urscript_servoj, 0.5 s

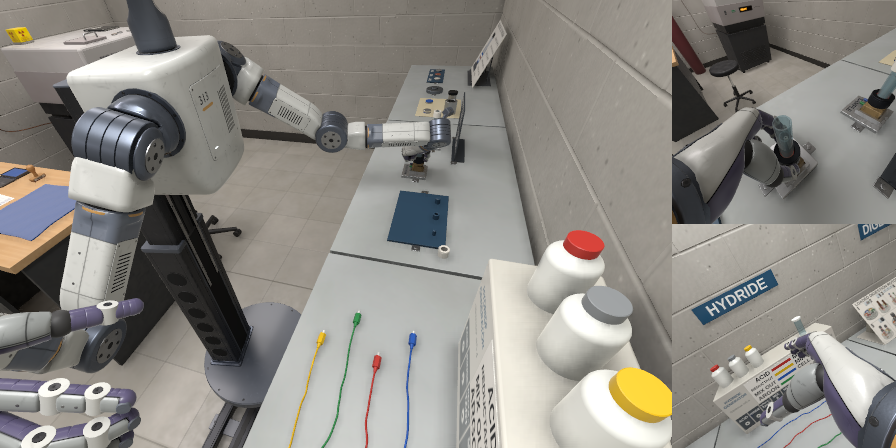R joints -20 28 96 129 91 -81 47, 262 -539 1272, 82 45 -35, 54 -82 21, 96, tips 15 -12 123, 21 106 124, 4 106 125, -13 107 122, -28 104 102. L joints 50 6 -4 41 -38 -106 148, 635 424 920, 27 42 -86, 84 -55 0, 37, tips 15 -19 125, 24 -70 126, 7 -72 126, -10 -40 66, -21 -39 60. Torso joints 798. Base. Camera 464 -655 1513, -11 75 -65, 99 9 -6
servoj([-0.3444, 0.4948, 1.6684, 2.2454, 1.5827, -1.4185, 0.8141]) # right
rq_move(0) # right
set_thumb([0.015, -0.012, 0.123]) # right
set_index([0.021, 0.106, 0.124]) # right
set_middle([0.004, 0.106, 0.125]) # right
set_ring([-0.013, 0.107, 0.122]) # right
set_little([-0.028, 0.104, 0.102]) # right
servoj([0.8726, 0.1076, -0.0723, 0.7123, -0.6550, -1.8463, 2.5901]) # left
rq_move(156) # left
set_thumb([0.015, -0.019, 0.125]) # left
set_index([0.024, -0.070, 0.126]) # left
set_middle([0.007, -0.072, 0.126]) # left
set_ring([-0.010, -0.040, 0.066]) # left
set_little([-0.021, -0.039, 0.060]) # left
set_torso([0.798])
set_base([0.000, 0.000, 0.0000])

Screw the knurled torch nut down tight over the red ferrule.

servoj([-0.3444, 0.4947, 1.6695, 2.2451, 1.5836, -1.4191, 0.8139]) # right
servoj([0.8697, 0.1094, -0.0691, 0.7216, -0.6496, -1.8484, 2.5848]) # left
rq_move(202) # left
set_thumb([0.017, -0.040, 0.120]) # left
set_index([0.023, -0.060, 0.123]) # left
set_middle([0.006, -0.063, 0.122]) # left
set_ring([-0.010, -0.040, 0.062]) # left
set_little([-0.020, -0.039, 0.056]) # left
set_base([0.000, 0.000, 0.0001])
